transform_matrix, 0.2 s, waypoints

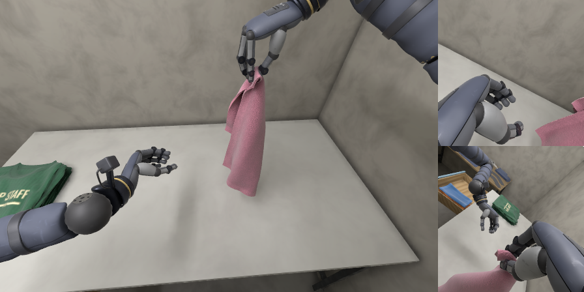R 536 -75 1313, -1 15 -99, -13 98 15, 1, tips 18 35 125, 22 50 126, 5 51 127, -13 47 122, -28 49 109. L 478 140 1091, 48 -77 -42, -85 -53 0, 35, tips 15 -22 124, 21 -72 125, 4 -73 125, -12 -73 122, -28 -75 110. Base. Head 0 45. Camera 131 0 1496, 71 0 -71, 0 -100 0
right matrix: -0.992 -0.129 -0.012 0.536 -0.129 0.980 0.148 -0.075 -0.008 0.148 -0.989 1.313; gripper: 0.001; thumb: 0.018 0.035 0.125; index: 0.022 0.050 0.126; middle: 0.005 0.051 0.127; ring: -0.013 0.047 0.122; little: -0.028 0.049 0.109
left matrix: 0.220 -0.847 0.483 0.478 -0.359 -0.531 -0.768 0.140 0.907 -0.004 -0.421 1.091; gripper: 0.035; thumb: 0.015 -0.022 0.124; index: 0.021 -0.072 0.125; middle: 0.004 -0.073 0.125; ring: -0.012 -0.073 0.122; little: -0.028 -0.075 0.110
base: 0.000 0.000 0.000
head: -0.001 0.785

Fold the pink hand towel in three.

right matrix: -0.968 -0.247 -0.033 0.536 -0.249 0.959 0.137 -0.074 -0.003 0.141 -0.990 1.313; gripper: 0.000; thumb: 0.019 0.070 0.109; index: 0.019 0.033 0.117; middle: 0.005 0.040 0.121
left gripper: 0.036; middle: 0.004 -0.072 0.125
